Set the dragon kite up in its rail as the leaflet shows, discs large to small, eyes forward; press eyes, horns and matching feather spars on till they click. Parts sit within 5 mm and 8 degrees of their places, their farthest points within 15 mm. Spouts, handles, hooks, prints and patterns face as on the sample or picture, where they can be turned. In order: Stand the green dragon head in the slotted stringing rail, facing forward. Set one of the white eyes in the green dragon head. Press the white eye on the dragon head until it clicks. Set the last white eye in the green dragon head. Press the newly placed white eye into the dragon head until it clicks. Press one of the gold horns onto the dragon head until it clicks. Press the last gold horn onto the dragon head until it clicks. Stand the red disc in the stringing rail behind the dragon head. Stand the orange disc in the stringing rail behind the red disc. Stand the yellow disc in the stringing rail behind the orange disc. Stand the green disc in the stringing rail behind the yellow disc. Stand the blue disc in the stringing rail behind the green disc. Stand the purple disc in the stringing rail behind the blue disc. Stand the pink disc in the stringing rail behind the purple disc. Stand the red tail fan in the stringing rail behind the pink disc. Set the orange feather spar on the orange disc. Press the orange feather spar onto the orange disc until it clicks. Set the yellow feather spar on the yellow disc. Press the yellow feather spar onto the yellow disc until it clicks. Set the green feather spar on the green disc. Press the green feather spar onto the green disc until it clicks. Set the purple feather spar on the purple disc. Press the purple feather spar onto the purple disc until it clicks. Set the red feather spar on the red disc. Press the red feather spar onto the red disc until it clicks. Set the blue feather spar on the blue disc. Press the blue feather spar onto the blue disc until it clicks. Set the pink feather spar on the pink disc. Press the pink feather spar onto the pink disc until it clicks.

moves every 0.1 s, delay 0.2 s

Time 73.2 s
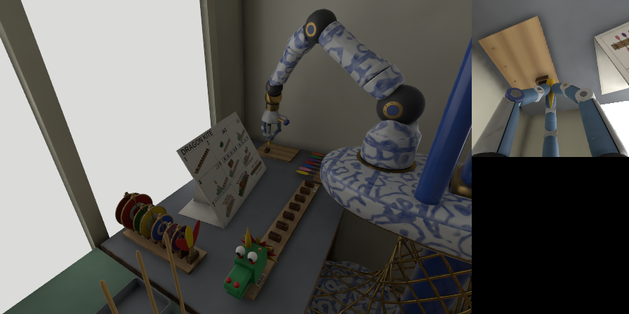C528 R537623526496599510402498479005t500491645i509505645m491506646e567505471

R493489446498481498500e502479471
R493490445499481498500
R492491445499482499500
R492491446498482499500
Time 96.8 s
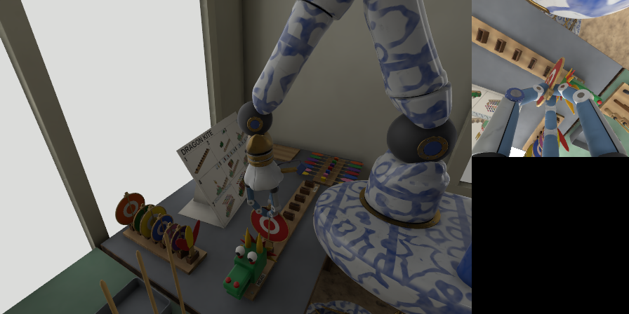C528 R519608376514599499446507416001t500489647i506504646m495504646e556479373

R499510502
R500512500
R500512500
R500510500
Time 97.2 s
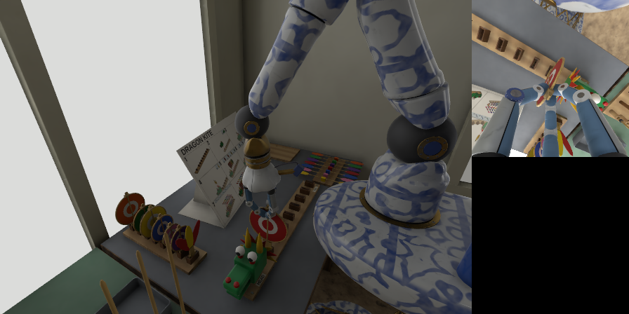C528 R518611378515599500446508416001t500489647i506504646m495504646e553480374

R500509500
hold
hold
hold
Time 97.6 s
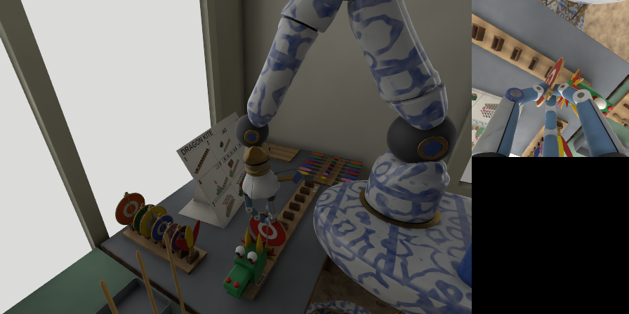C528 R518616378515599500446508416001t500489647i506504646m495504646e549483374

Rt500507497i493495496m508495496
R500500500t500502499i497498499m503498499
Rt500499500i501500500m499500500
Rt500499500i501501500m499500500
Rt500498499i502501499m498501499
Rt500498499i502501499m498501499
Rt500495500i506503500m494503500
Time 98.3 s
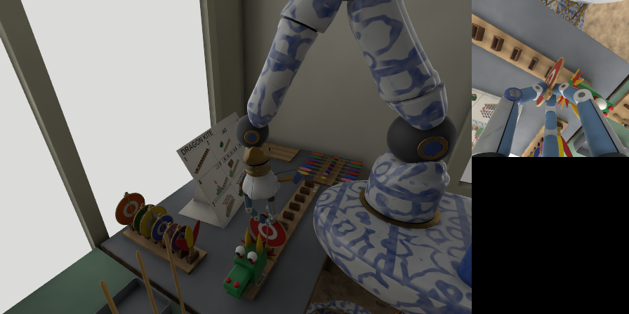C528 R518616378515599500446508416005t500487647i508505646m493505647e549483374

Rt500494500i507504500m492504500
Rt500496500i507503501
Rt500499500i504502501m495502501
R500498500m497501501
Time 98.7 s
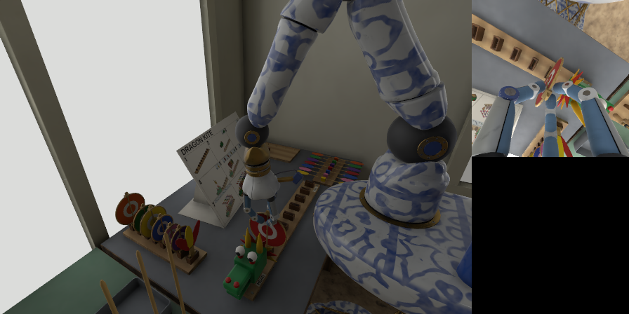C528 R518616378515599500446508416017t500481647i513508646m487508646e548483374

R500491500
R500483500
R500480501
R499481501
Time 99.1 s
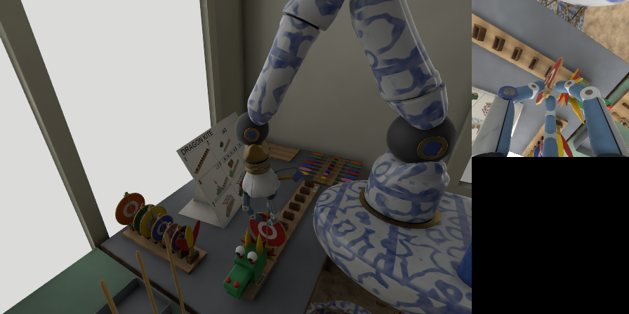C528 R518613378515599500446508416021t500481647i516509647m484509647e550482374

R491486503500501500500
R481491505500502501500
R467494509501504504500
R457495512501506506500
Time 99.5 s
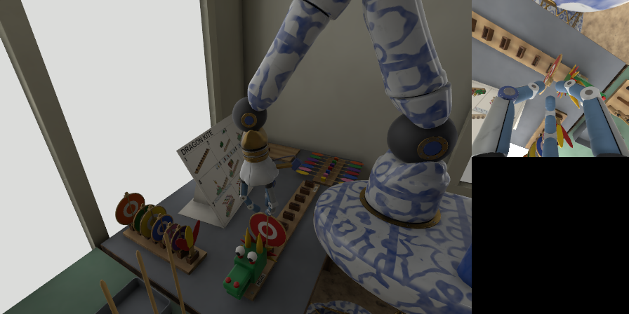C528 R515606379514599500445508417021t500481647i516509647m484509647e555479373

R451496513501507507500
R449497514502507507500
R449498515502507507500
R448498515501508508500
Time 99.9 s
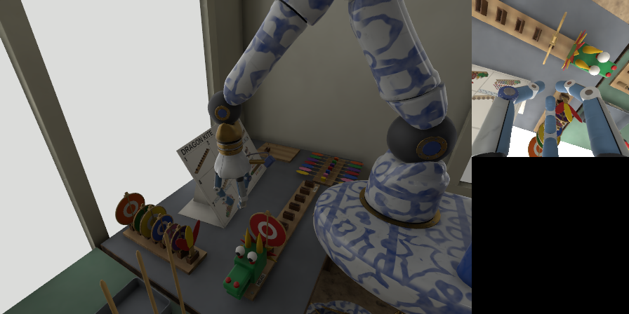C528 R496604384507600500438505422021t500481647i516509647m484510647e549482375

R448499515501508508500
R447499515501508508500
R448499514501508509500
R448500515500508509500
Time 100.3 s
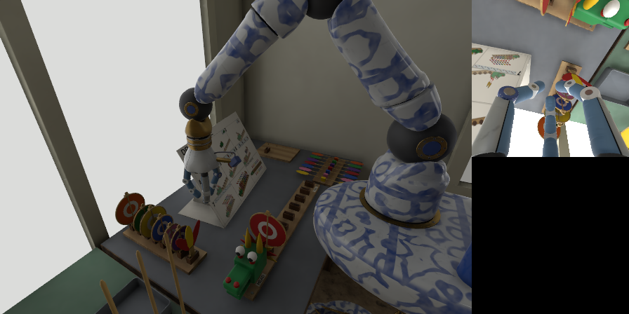C528 R474604390497600502429500430021t500481647i516509647m484510647e540489378

R448500515500507509500
R447501515500508509500
R447501514500508508500
R448502513500507508500
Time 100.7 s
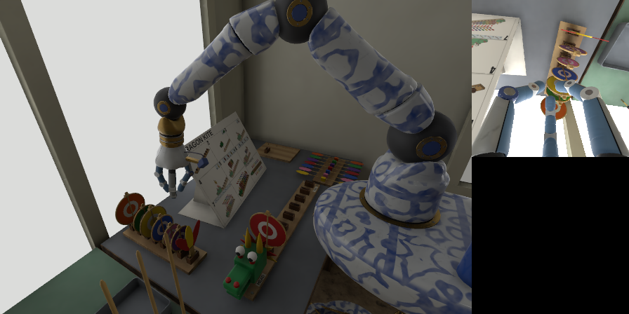C528 R451604396486599503422491438021t500481647i516509647m484510647e530499380

R448504513500507509500
R448505513500508509500
R455506511499507508500
R464508509499505507500
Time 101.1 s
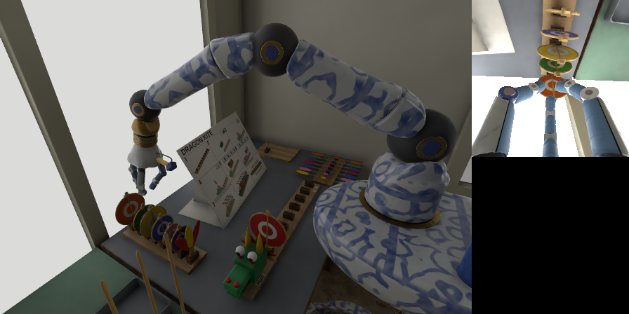C528 R428605402476597505417482447021t500481647i516509647m484510647e520514383

R476508506500503505500
R486507503500502503500
R494504501
hold
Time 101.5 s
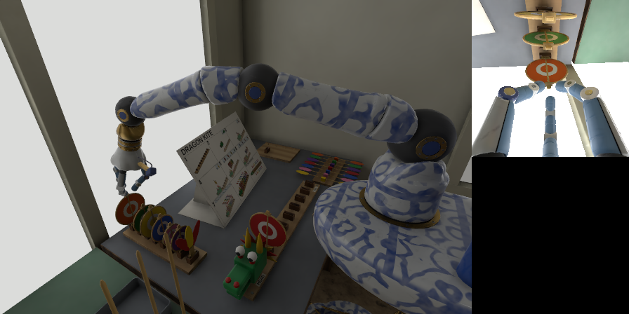C528 R415608405470595505415476453021t500481647i516509647m484510647e512531384

R500500501
hold
hold
R499506501
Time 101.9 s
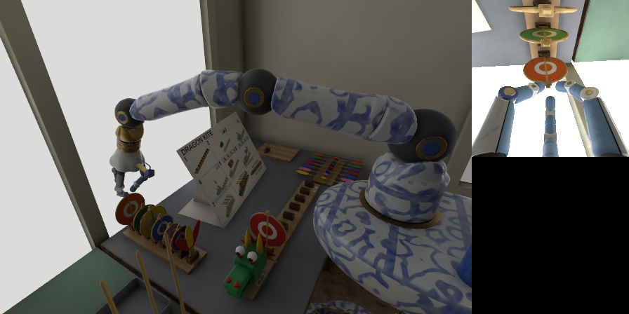C528 R414609406469595506415475454021t500481647i516509647m484510647e512534385

R499512503499500500500
R499517503
R500517501
R500515499
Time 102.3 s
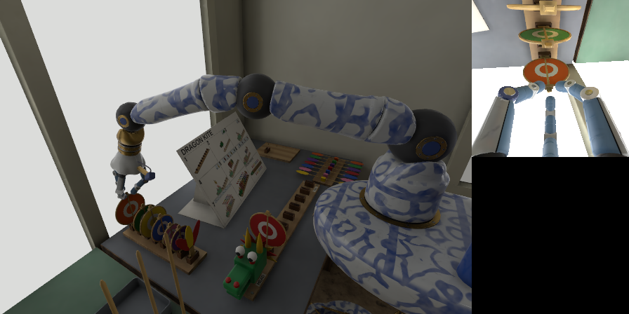C528 R414612407469595505415475454021t500481647i516509647m484510647e511536385

R500512499
R500507500
hold
hold
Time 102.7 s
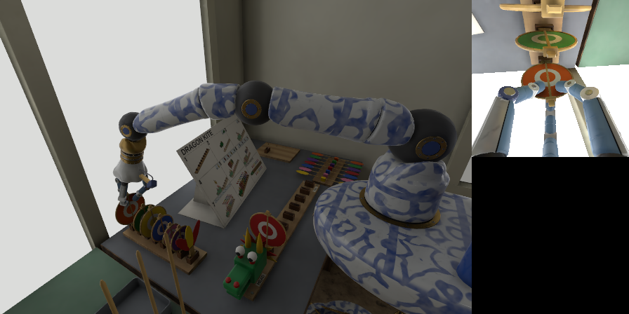C528 R414618407469595505415475454021t500481647i516509647m484510647e510540386

Rt500503500i498498500m503498500
Rt500505500i496497500m505497500
Rt500505500i495497500
Rt500505500i495498500m505497500
Rt500505500i495498500m505497500
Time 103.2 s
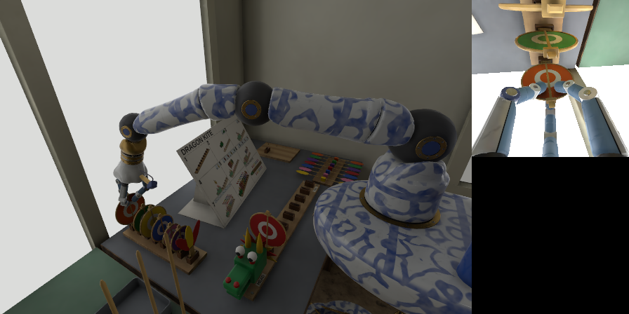C528 R414619407469595505415475454015t500485647i514507647m487508647e510540386

Rt500505500i495497500m505497500
Rt500505500i495497500m501500499
Rt500506499i494497499
Rt500504499i496499499m503498498
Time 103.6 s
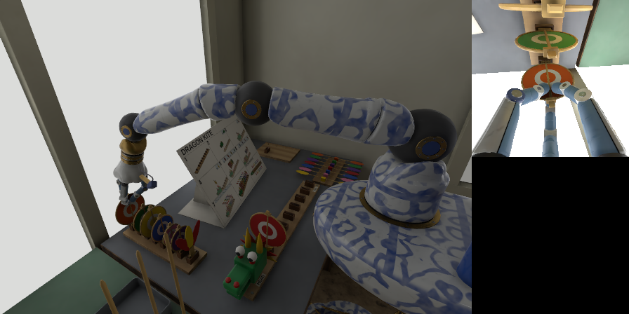C528 R414618407469595505415475454006t500490647i509505647m489506648e510540386

Rt500503497i494497496m509494496
Rt500506496i491495494m513492494
Rt500508495i488494492m516491492
hold
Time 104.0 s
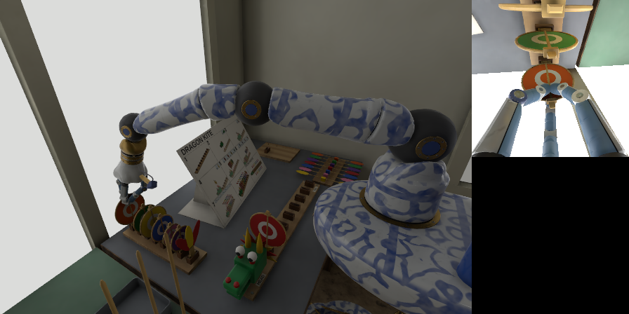C528 R414619407469595505415475454003t500492646i507503647m489506648e510540386

hold
R500492500
R500484500
R500478500500499500500
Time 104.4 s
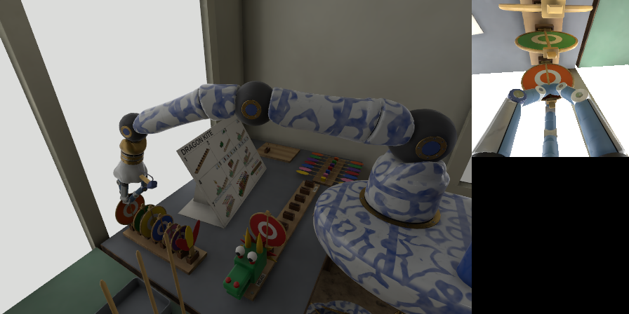C528 R414618407469595505415475454001t500493646i506501646m490506648e510540386

R501476500500497500500
R503471499501494499500
R507467498502491497500m513491492
R509466498502490496500
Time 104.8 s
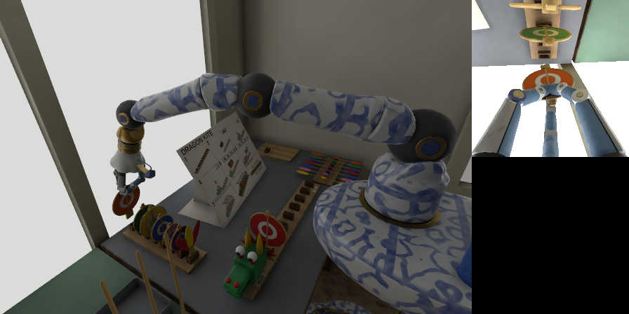C528 R414609406469595504417475451001t500492646i506502646m491506648e511536386

R513467497502489496500
R520466495502487496500
R528465493502485496500
R538467492502483495500e526449495
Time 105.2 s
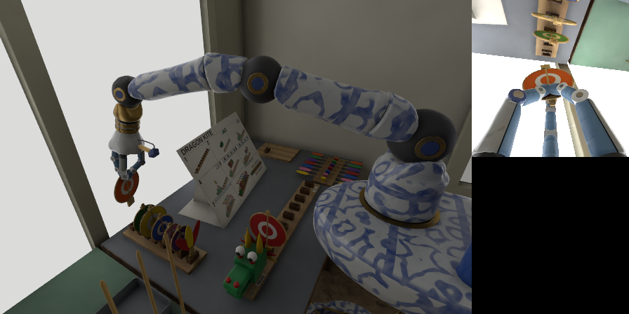C528 R418594405473596502424480437001t500492646i506502646m491506648e514528386

R545470491502482495500
R550477491502482495500
R554484492502481494500
R556490493501481494500
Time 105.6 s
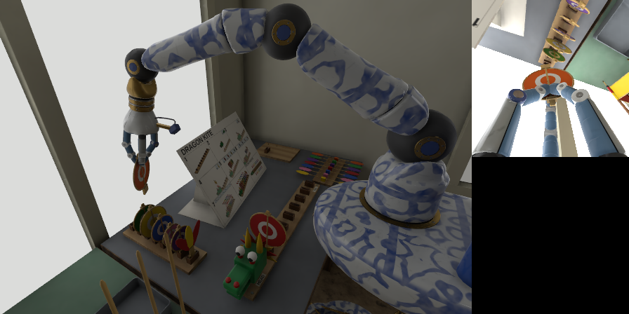C528 R435581401478598499441486420001t500492646i506502646m491506648e525506384

R556495493501481494500
R556499495500481495500
R556502496500481495500
R557505496500481495500
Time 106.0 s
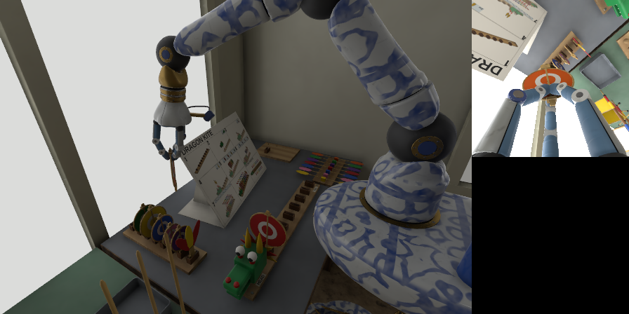C528 R459577398485599497465492407001t500492646i506502646m491506648e541489384

R557507495500481495500
R557508496499481495500
R556509496498481495500
R556512496498481495500
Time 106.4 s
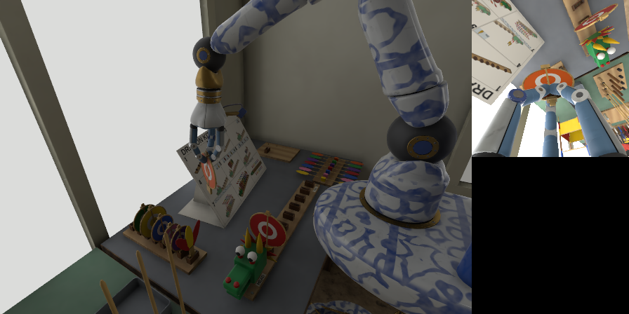C528 R483579396492599494492493401001t500492646i506502646m491506648e557480382

R554514495498481496500
R550516494498482496500
R547519494498483496500
R536519495498486497500
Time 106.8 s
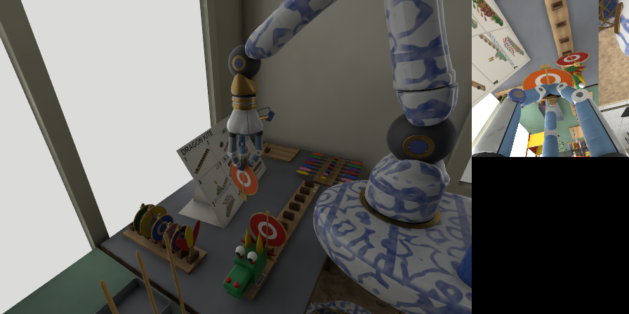C528 R507584394499600490520491403001t500492646i506502646m491506648e569475379

R526518497499489498500
R516515498499492498500
R511514498499494499500
R508514498499495499500
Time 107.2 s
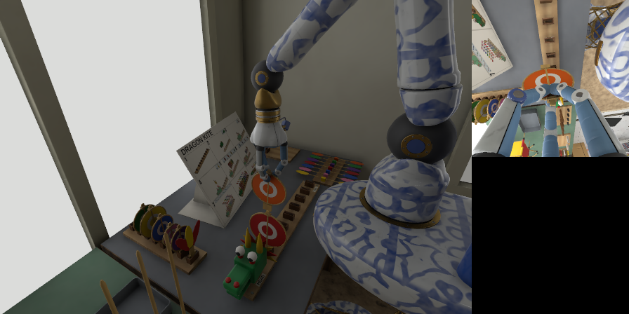C528 R521592392504599488538488408001t500492646i506502646m491506648e574473378

R507516498499496499500
R506521499
R506525499500499500500
R504525499500499500500
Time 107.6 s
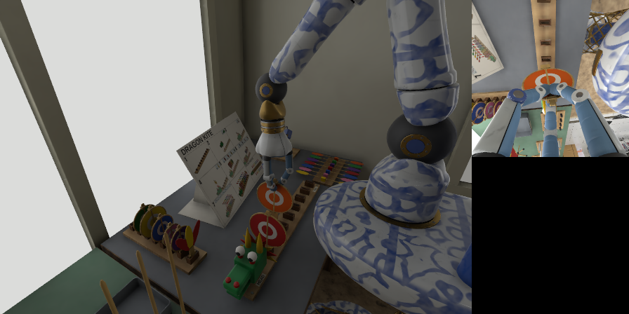C528 R525599391506599487544486411001t500492646i506502646m491506648e571474381

R502522500
R501513500
hold
hold
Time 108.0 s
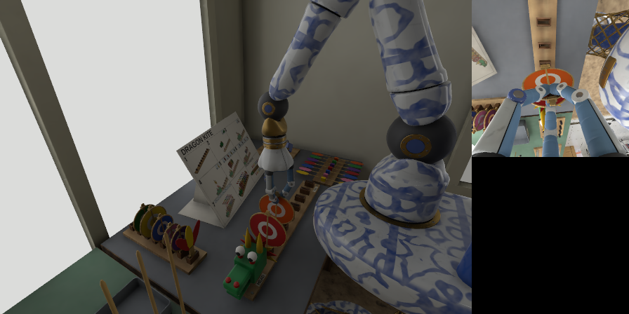C528 R526609391506599487545485412001t500492646i506502646m491506648e564477386

hold
R500500500500502500500
R500501500499503501500
R500501500498504501500
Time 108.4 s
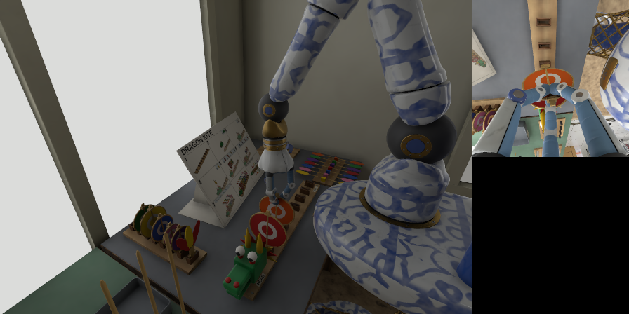C528 R526610391506599487545486412001t500492646i506502646m491506648e563478387

R500501500498504501500
R500501500498504501500
R501502500498504501500
R500506500
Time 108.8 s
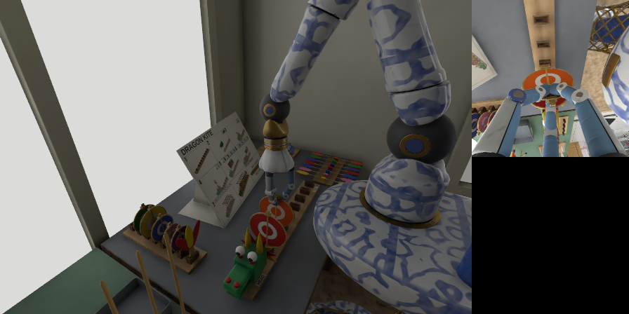C528 R526610391504599484540484410001t500492646i506502646m491506648e564478388

R500511500
R500512500
R500511500
R500510500
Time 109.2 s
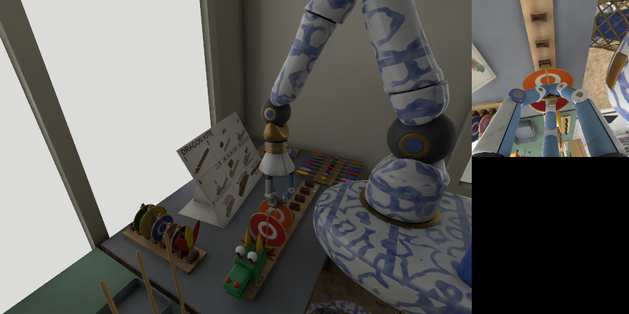C528 R526613391503598483537483409001t500492646i506502646m491506648e562479390

R500509500
R500506500
hold
hold
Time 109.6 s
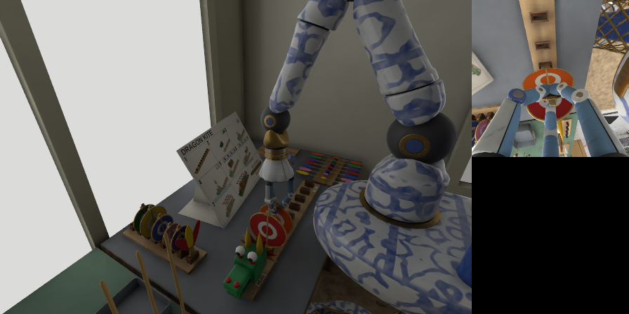C528 R526618391503598483537483409001t500492646i506502646m491506648e559482393

Rt500506497i492497495m510494494
Rt500502499i497499498m503498498
Rt500499500i501500500m499500500
Rt500499500i501501500m499500500
Rt500498500i502501500m499501500
Rt500497500i502502500m499501500
Rt500494500i505504500m496503499
Rt500492500i507506500m494503499
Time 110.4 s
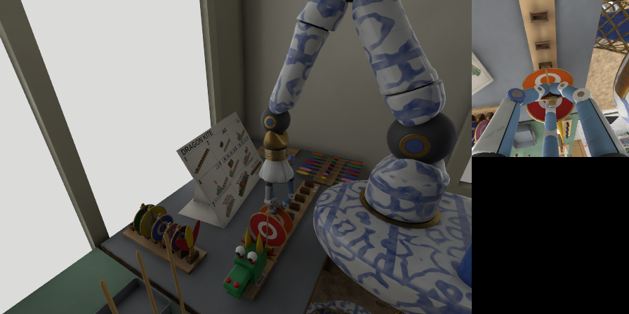C528 R526618391503598483537483409005t500490646i508502646m489507648e558482393

Rm495502499
hold
Ri502502501
hold
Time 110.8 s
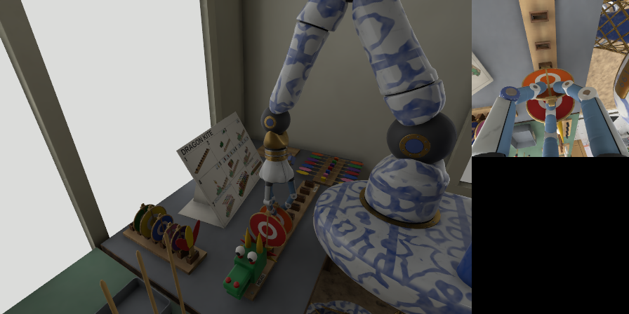C528 R526618391503598483537483409018t500483646i514507646m484510647e558482393

R500498500
R500490500t500499500
R500482500m501499500
R501480500
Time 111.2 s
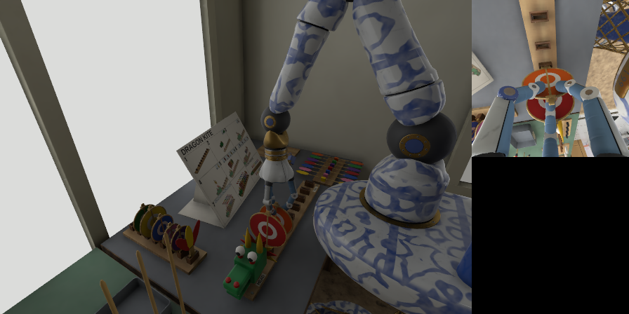C528 R526617391503598483537483409022t500482646i516509647m483510647e558482393

R499481500
R493483500500499500500
R485485500501497500500
R475488499502495501500
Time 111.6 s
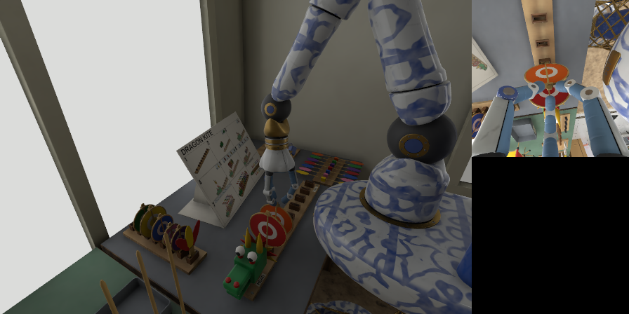C528 R526609391503599483538483409021t500481646i516509647m484509647e564478388

R465491499504493501500
R456495499505491502500e478508496
R449498499505489502500
R447501499505489502500
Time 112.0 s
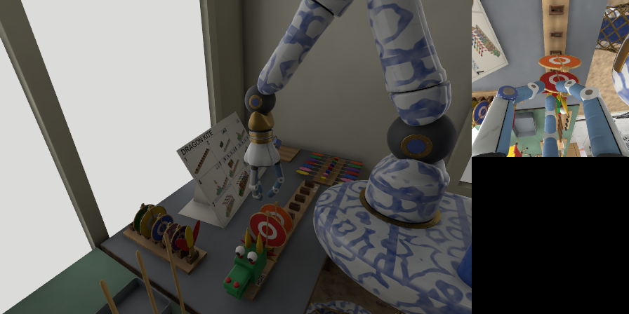C528 R514604391503599488545488412021t500481646i516509647m484509647e563478386

R446503499506489502500
R446503499506488502500
R445503500506488502500
R446504501506489502500
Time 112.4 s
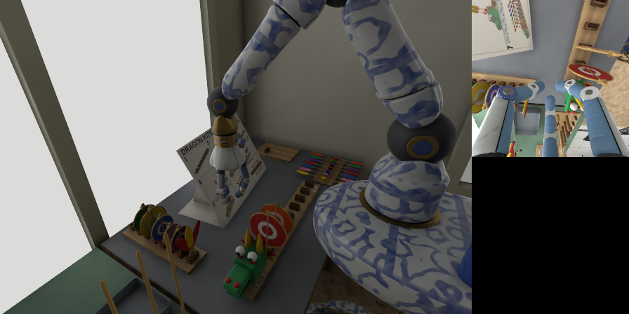C528 R491605390503600496560495420021t500481646i516509647m484509647e550484386

R446504501506489502500
R445503500507488502500
R445503501507488501500
R447503501506489501500
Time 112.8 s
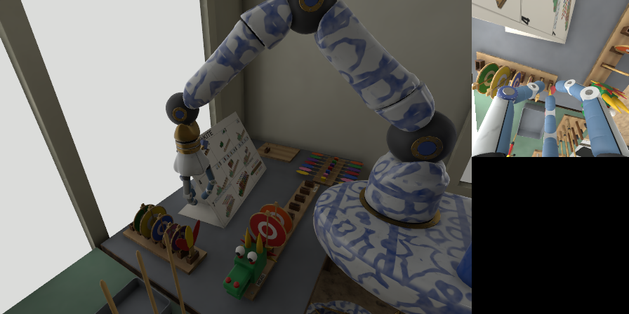C528 R468606391501600505573502431021t500481646i516509647m484509647e535495385

R447504501506489501500
R455505501504492501500
R465506501503495501500
R477507501
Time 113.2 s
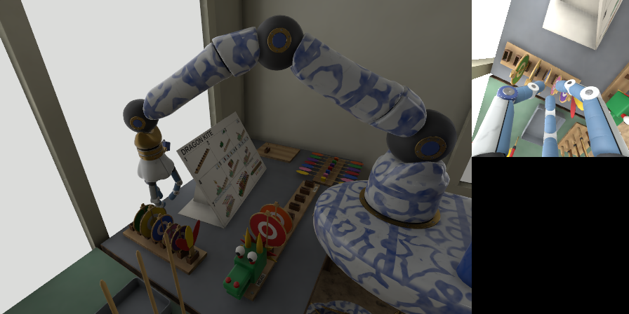C528 R445608391500599513583507445021t500481646i516509647m484509647e521511382

R487507500
hold
R499501501
hold
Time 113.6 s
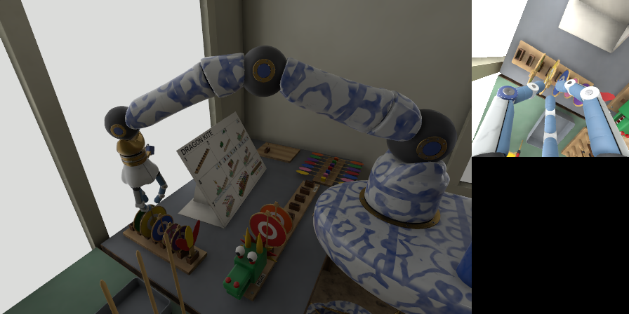C528 R436611391499599515584509447021t500481646i516509647m484509647e515523380

R500500500
hold
R499505499499501499500
R499512499
R499517500
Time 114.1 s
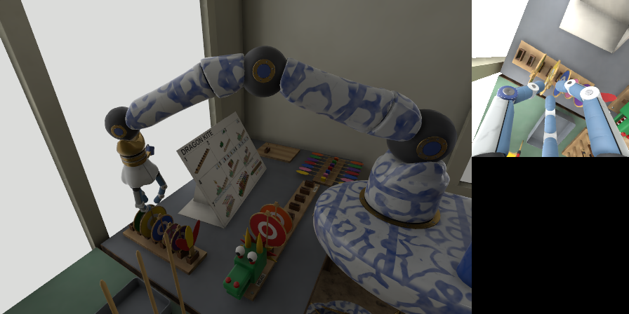C528 R436611392499599515584509447021t500481646i516509647m484509647e514523380

R500516500
R500515500
R500511500
R500506500
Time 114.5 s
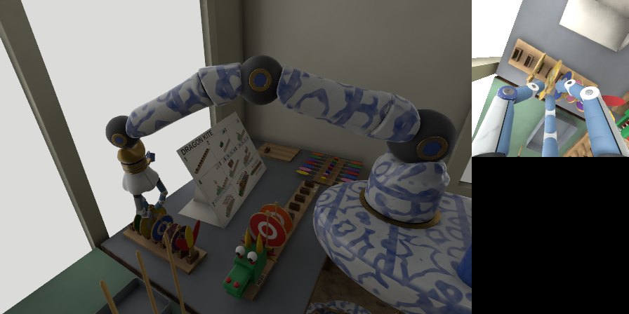C528 R436617391500599514584508446021t500481646i516509647m484509647e513528381

hold
hold
Rt500502501i497498500m503498500
Rt500504501i495497500m505497500
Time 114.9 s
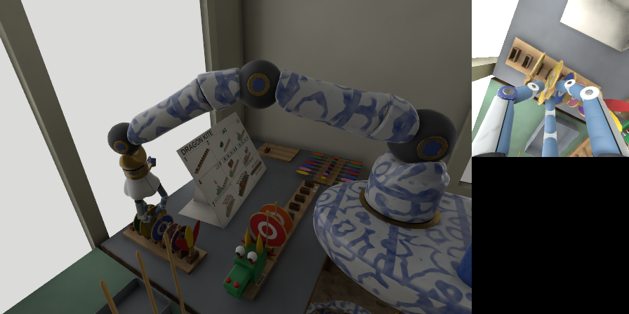C528 R436620391500599514584508446021t500481646i516509647m484509647e512529381

Rt500505500
Rt500506500i495497500m505497500
Rt500506500i495497500m505497500
Rt500505500i495497500m505497500
Rt500501499i494497499m501499499
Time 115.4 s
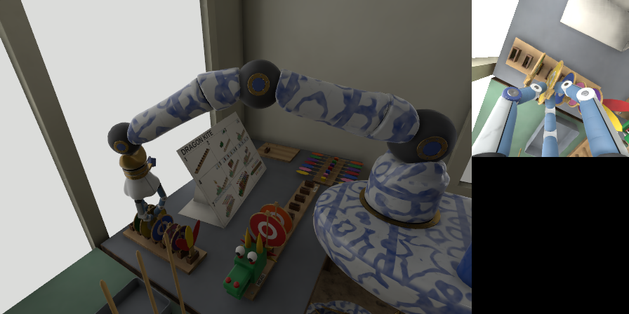C528 R436620391500599514584508446011t500486647i512507647m489506647e512529381

Rt500502499i496497499m502498499
Rt500506497i495496496m506496496
Rt500510496i492495495m510494495
Rt500512495i490493493m512493493
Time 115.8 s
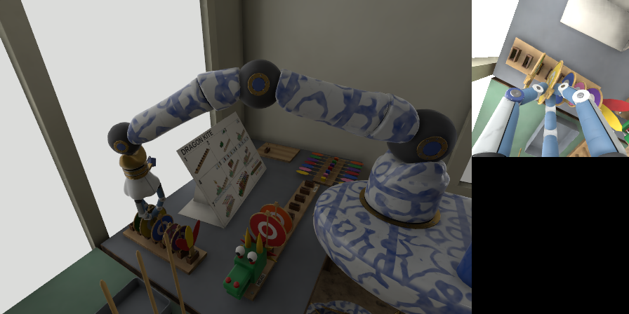C528 R436620391500599514584508446005t500487647i507505647m491505647e512529381

hold
Rt500510495m510493494
Rm509492494
hold
R500499500
